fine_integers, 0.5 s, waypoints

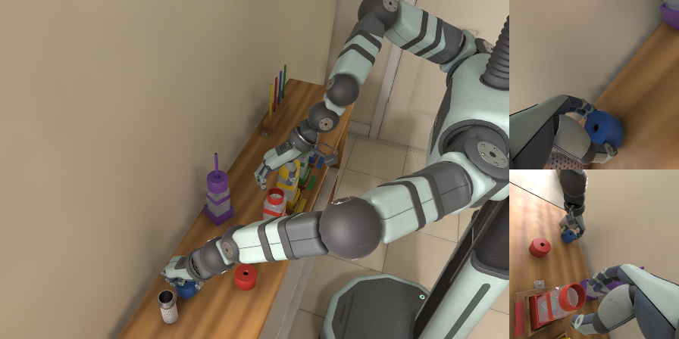R 448 182 163, 1 2 -100, 84 55 2, 50, tips 12 8 104, 20 71 106, 5 70 105, -8 34 55. L 570 439 30, 0 1 -100, -100 0 0, 47, tips 14 -10 104, 20 -69 106, 5 -69 105, -9 -36 47. Base. Camera 245 875 875, 26 -69 -68, -93 -37 2
44832,18161,16300,14889,27617,348,4960,1247,817,10427,1997,7088,10554,530,6985,10543,-824,3395,5535,56952,43875,2987,-22122,22186,49,4663,1358,-973,10442,1996,-6941,10553,535,-6852,10522,-907,-3600,4682,0,0,0

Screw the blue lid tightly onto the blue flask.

46139,5328,18969,14955,27586,377,2571,1251,2015,10435,2000,5759,10560,530,5752,10550,-826,3404,5465,55250,37090,8538,-22105,22193,52,3159,1359,-2373,10242,1928,-6278,10520,522,-6210,10348,-910,-3603,4674,-1,0,-3
